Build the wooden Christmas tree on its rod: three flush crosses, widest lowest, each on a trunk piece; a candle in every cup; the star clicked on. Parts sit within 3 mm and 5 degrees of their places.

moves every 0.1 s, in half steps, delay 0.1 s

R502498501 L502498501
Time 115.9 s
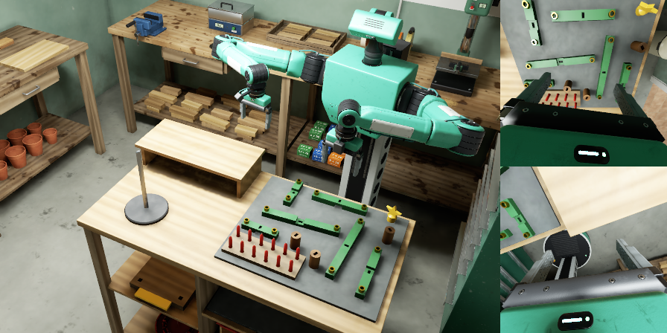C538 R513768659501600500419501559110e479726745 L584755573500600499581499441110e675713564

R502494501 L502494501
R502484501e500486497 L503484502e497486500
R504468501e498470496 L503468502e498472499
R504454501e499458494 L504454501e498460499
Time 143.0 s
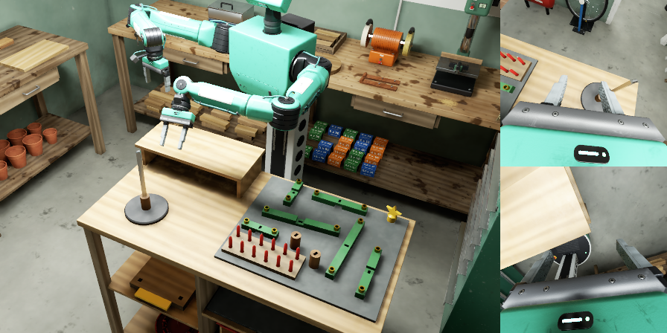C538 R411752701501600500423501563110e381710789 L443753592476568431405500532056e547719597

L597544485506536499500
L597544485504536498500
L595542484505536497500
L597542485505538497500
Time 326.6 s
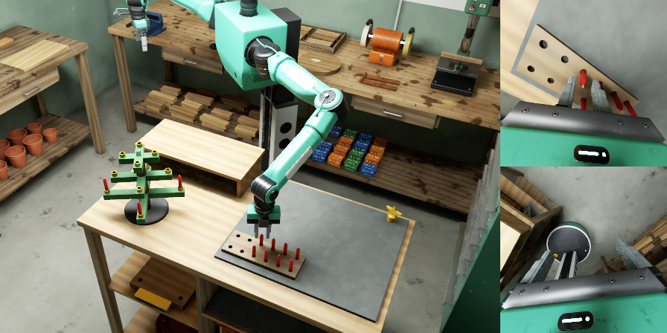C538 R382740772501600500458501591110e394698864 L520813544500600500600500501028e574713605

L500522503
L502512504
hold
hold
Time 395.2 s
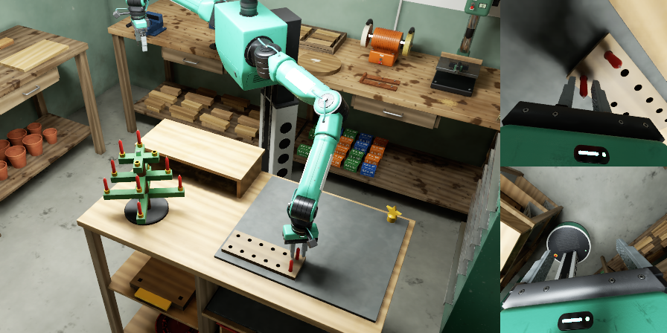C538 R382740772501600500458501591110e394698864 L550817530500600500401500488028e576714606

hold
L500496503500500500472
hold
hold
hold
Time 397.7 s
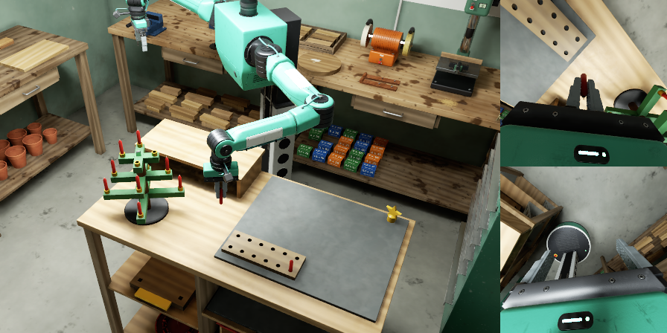C538 R382740772501600500458501591110e394698864 L479769555500600500401500488011e559715598

L406460537
Re498502499 L404460536e418494478
L404458536
L404456536
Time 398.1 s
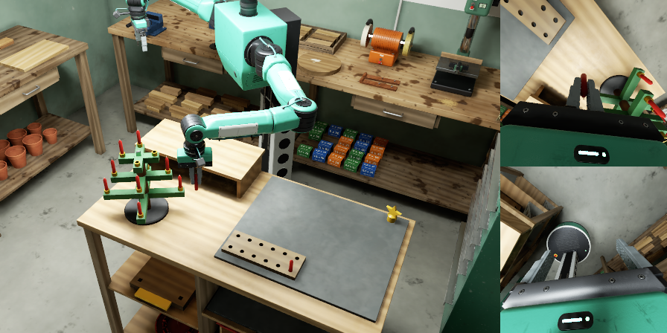C538 R382740772501600500458501591110e394698864 L458761562500600500401500488011e543714594

L406460537
L406460537
L406460537
L404458536
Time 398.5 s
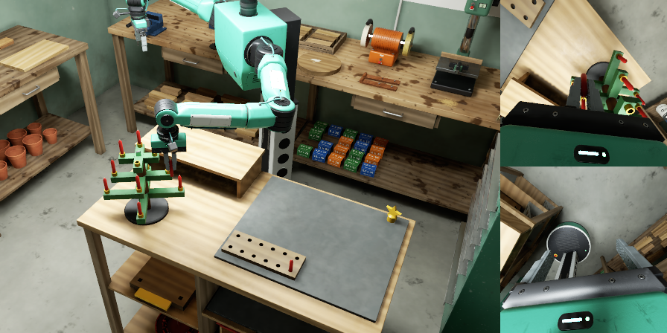C538 R382740772501600500458501591110e394698864 L436752570500600500401500488011e523712592

L406458535e403478509
L408460534500500500500
L425474530
L450498521
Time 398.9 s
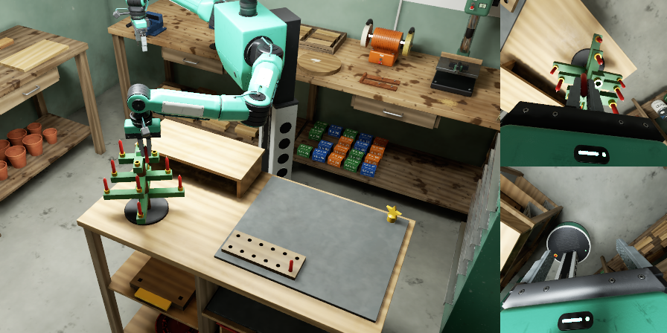C538 R382740772501600500458501591110e394698864 L414744577500600500401500488011e504708595

L476512511
hold
hold
hold
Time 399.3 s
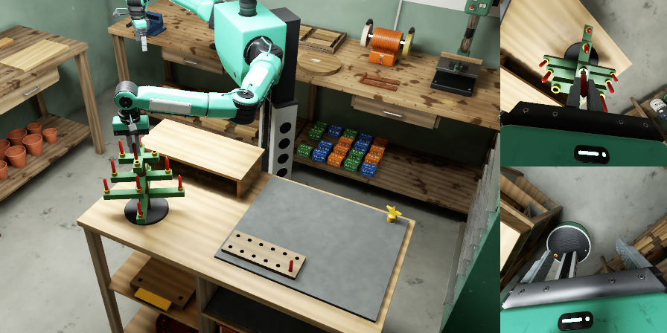C538 R382739772501600500458501591110e394698864 L411746578500600500401500488011e501708595

hold
L500498503
hold
L500504503
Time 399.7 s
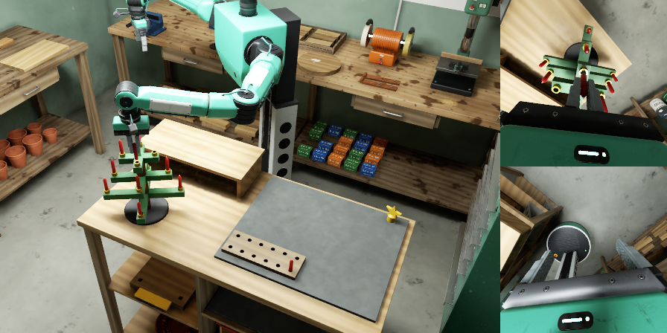C538 R382740772501600500458501591110e394698864 L410746579500600500401500488011e501708595

L502512504
L502518504
L502520501
L502522501
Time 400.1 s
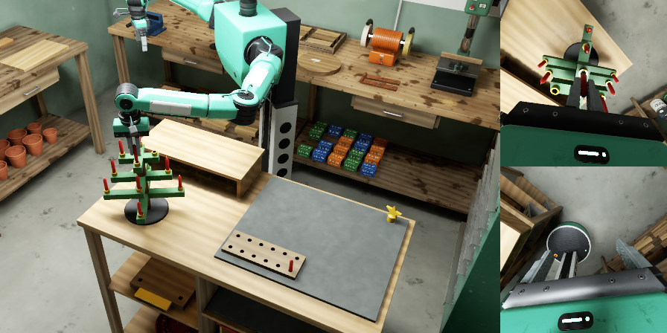C538 R382740772501600500458501591110e394698864 L410749579500600500401500488011e501710595

L502520501
L503510502
hold
hold
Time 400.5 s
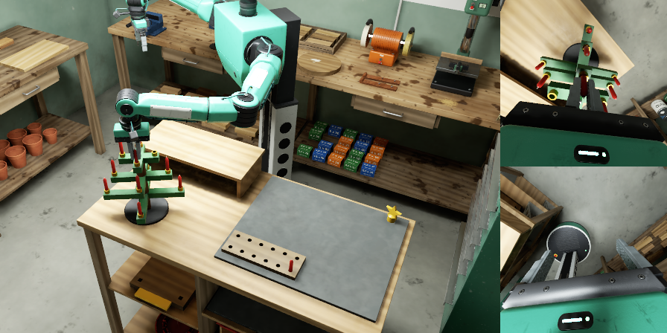C538 R382740772501600500458501591110e394698864 L410753579500600500401500488011e502711595

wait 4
L503498502
hold
hold
L502498501500500500517
hold
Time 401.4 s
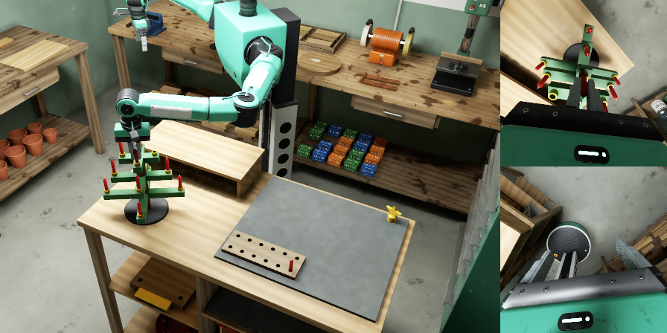C538 R382740772501600500458501591110e394698864 L411753579500600500401500488017e502711595

hold
L503498502
L503494502
L503472502
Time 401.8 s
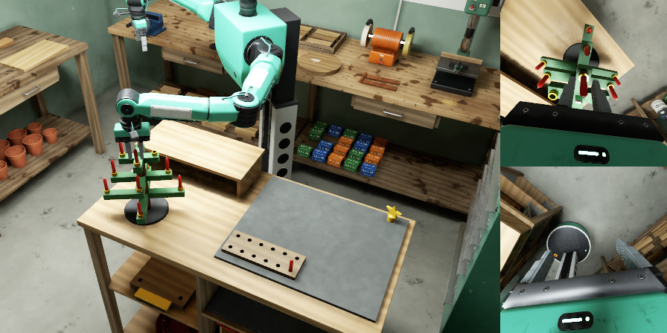C538 R382740772501600500458501591110e394698864 L411752579500600500401500488028e502711595

L502448501
L502432501
L506428499
L525442492
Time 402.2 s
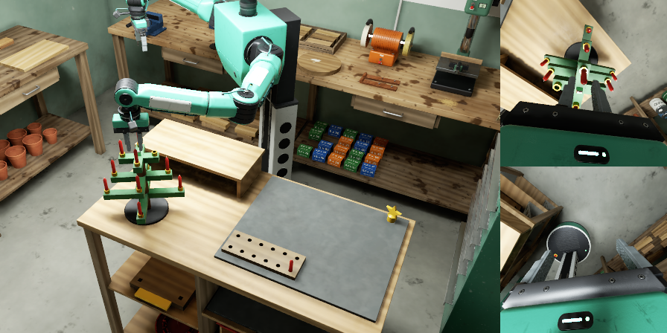C538 R382740772501600500458501591110e394698864 L411738578500600500401500488028e500706596

L548466482
L573502469
L588530460500498500500
L592544458
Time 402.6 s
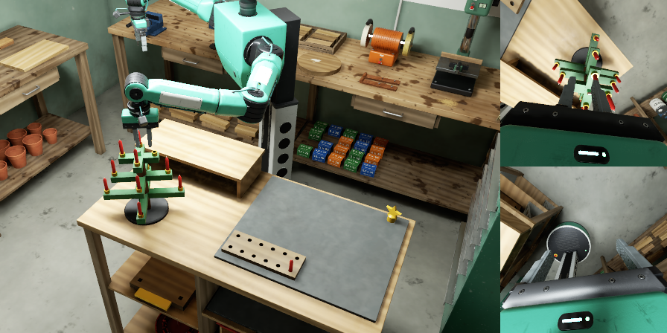C538 R382740772501600500458501591110e394698864 L425739572500600500401500487028e513707593

L589544459
L588544460500498500500
L590544462
L591542463
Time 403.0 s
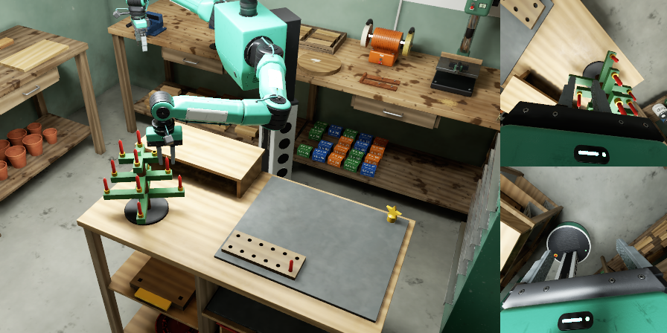C538 R382740772501600500458501591110e394698864 L447750562500600500401500486028e531712592

L591542460500498500500
L591544460
L590542462
L590542462
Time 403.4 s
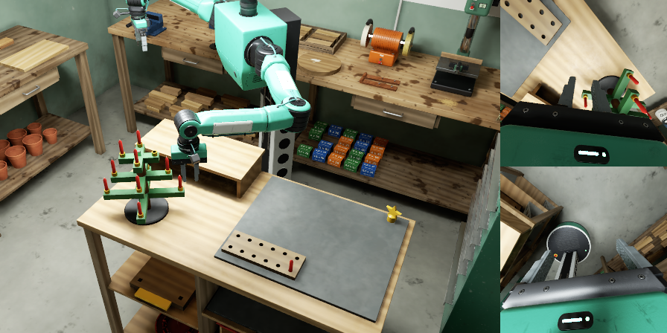C538 R382739772501600500458501591110e394698864 L466760553500600500401500485028e547714594

L590542462500498500500
L590542462
L590542462500498500500
L590544462
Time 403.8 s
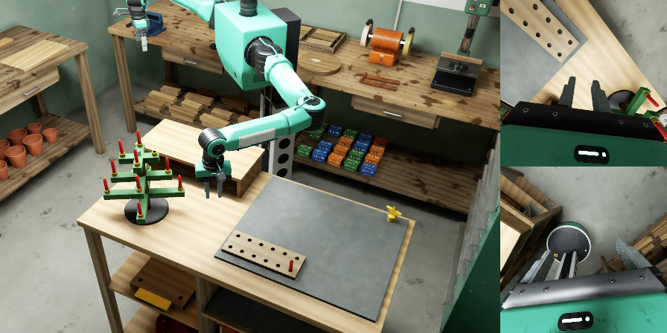C538 R382740772501600500458501591110e394698864 L483769545500600501401500484028e560715598

L590544462
L589542459498498499500
L589542459
L590542462500498500500
